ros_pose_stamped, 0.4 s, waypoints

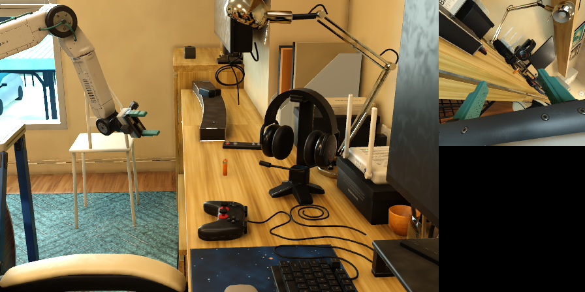R 405 -676 168, -66 -74 15, -30 45 84, 83. Camera -1417 -785 651, 95 -8 -30, -8 -100 0
pose: {position: {x: 0.4052, y: -0.6763, z: 0.1682}, orientation: {x: 0.522, y: -0.390, z: -0.069, w: 0.756}}
gripper: {position: 0.0830}

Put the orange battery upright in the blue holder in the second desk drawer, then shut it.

pose: {position: {x: 0.4745, y: -0.7405, z: 0.0404}, orientation: {x: 0.598, y: -0.172, z: -0.138, w: 0.770}}
